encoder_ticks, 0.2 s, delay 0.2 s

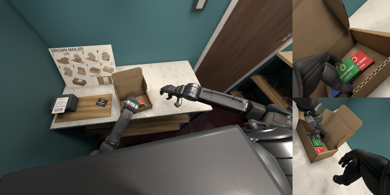R joints 15 66 -45 127 34 -41 28, 417 -195 125, 11 8 -99, 83 54 14, 33, tips 13 17 104, 18 62 105, 4 62 105, -10 62 102, -24 64 92. L joints 4 1 -37 100 -21 -74 41, 448 12 30, 0 0 -100, -100 -5 0, 65, tips 13 0 104, 18 -78 106, 3 -78 105, -11 -77 102, -24 -77 91. Torso joints 815. Base. Camera 118 -15 668, 50 -10 -86, -19 -98 0
2216,2798,1532,3490,2438,1582,2370,33,13,17,104,18,62,105,4,62,105,-10,62,102,-24,64,92,2097,2055,1630,3182,1812,1208,2514,65,13,0,104,18,-78,106,3,-78,105,-11,-77,102,-24,-77,91,815,0,0,2048

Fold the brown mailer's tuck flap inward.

2216,2798,1532,3490,2438,1582,2371,32,13,17,104,18,62,105,4,62,105,-10,62,102,-23,64,92,2097,2061,1625,3235,1811,1176,2493,69,12,2,104,18,-80,105,3,-80,105,-11,-80,102,-24,-80,90,815,0,0,2048
